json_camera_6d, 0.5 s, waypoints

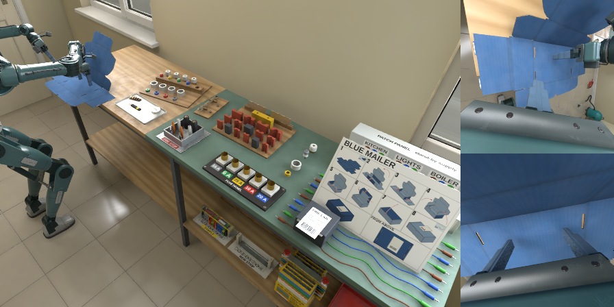R -874 -439 1897, -4 75 66, 76 45 -46, 99. L -1066 -562 1902, 55 74 37, 45 11 -89, 0. Base. Camera 1810, 1 -74 -67
{"right": {"position": [-0.874, -0.439, 1.897], "rotation": [0.643, -0.483, 0.595, 0.765, 0.449, -0.462], "gripper": 0.099}, "left": {"position": [-1.066, -0.562, 1.902], "rotation": [0.703, -0.658, 0.271, 0.448, 0.113, -0.887], "gripper": 0.000}, "base": [0.000, 0.000, 0.000]}

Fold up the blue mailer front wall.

{"right": {"position": [-0.872, -0.421, 1.919], "rotation": [0.666, -0.423, 0.614, 0.742, 0.456, -0.491], "gripper": 0.100}, "left": {"position": [-1.065, -0.485, 1.855], "rotation": [0.626, -0.669, 0.402, 0.699, 0.252, -0.670], "gripper": 0.000}, "base": [0.000, 0.000, 0.000]}
